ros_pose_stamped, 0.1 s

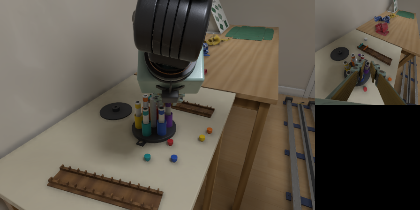R 711 -49 122, 30 -64 -71, -91 -42 -1, 22. Camera 497 432 407, 40 -77 -50, -89 -45 -2
pose: {position: {x: 0.7113, y: -0.0494, z: 0.1221}, orientation: {x: 0.778, y: -0.499, z: 0.324, w: 0.203}}
gripper: {position: 0.0224}

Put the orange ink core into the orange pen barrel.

pose: {position: {x: 0.7093, y: -0.0454, z: 0.1371}, orientation: {x: 0.779, y: -0.497, z: 0.328, w: 0.199}}
